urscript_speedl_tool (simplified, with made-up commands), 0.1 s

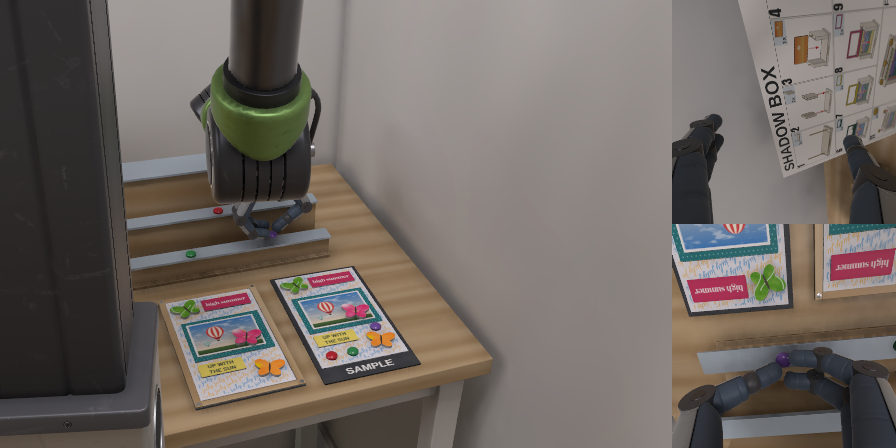R -65 693 1117, 0 100 0, -93 0 -37, 3, tips 0 -10 129, 12 13 131, -12 6 129. L -709 454 1053, -31 71 63, 1 66 -75, 126, tips 0 75 145, 12 -74 147, -12 -74 147. Camera 740, 3 51 86, 100 -5 0

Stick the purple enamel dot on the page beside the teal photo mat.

right: speedl(in_tool([0.000, 0.000, 0.000, 0.00, 0.00, 0.00]), a=5)
right: rq_move(254)
right: set_thumb([0.000, 0.000, 0.000])
right: set_index([0.000, -0.013, -0.006])
right: set_middle([0.000, -0.015, 0.000])
left: speedl(in_tool([0.000, 0.000, 0.000, 0.00, 0.00, 0.00]), a=5)
left: rq_move(0)
left: set_thumb([0.000, 0.000, 0.000])
left: set_index([0.000, 0.000, 0.000])
left: set_middle([0.000, 0.000, 0.000])
